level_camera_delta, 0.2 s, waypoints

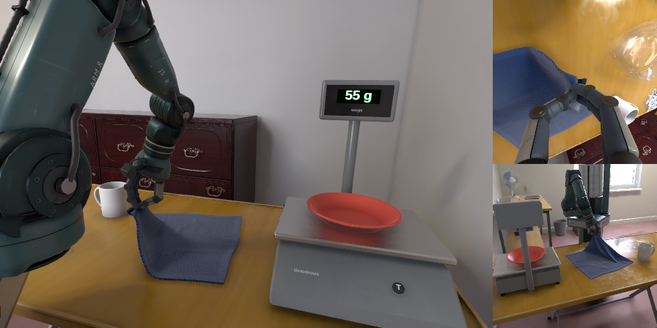R -228 222 550, -37 93 8, -90 -38 20, 0, tips 0 -4 120, 10 3 120, -10 8 123. Camera 360, 1 23 97, 100 -2 0

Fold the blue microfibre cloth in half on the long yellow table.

R531504481501494499500t500506497i500498499m500493497
